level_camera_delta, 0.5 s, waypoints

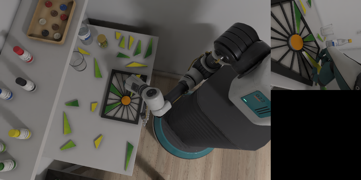R -7 999 292, 13 85 51, -95 -4 31, 8, tips 18 30 107, 19 62 108, 7 45 63, -10 43 56, -22 42 51. Base. Camera 1038, -1 97 25, 100 1 0

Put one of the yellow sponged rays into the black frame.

R509507506501524499492t499504497i501492495m500500500r500500500l501499501 B500500500
